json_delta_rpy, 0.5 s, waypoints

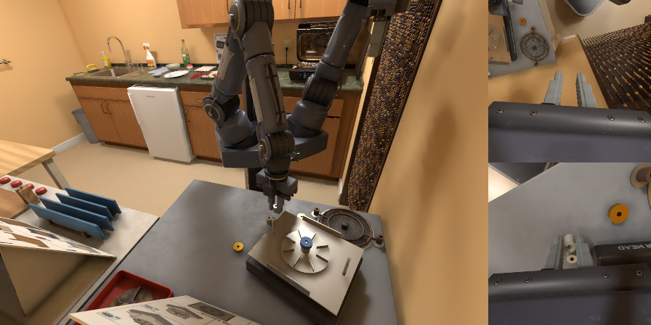R 419 -109 35, 1 0 -100, 79 61 0, 17. L 363 160 442, 0 0 -100, -61 79 0, 20. Base. Camera 884 -286 539, -82 15 -56, 22 97 -6

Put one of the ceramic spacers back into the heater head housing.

{"right": {"position": {"x": 43.8, "y": 10.1, "z": 96.4}, "rotation": {"roll": 0.0, "pitch": 0.1, "yaw": 0.1}, "grip": 0.00}, "left": {"position": {"x": -0.9, "y": -0.1, "z": 0.3}, "rotation": {"roll": 0.1, "pitch": 0.0, "yaw": 0.0}}}
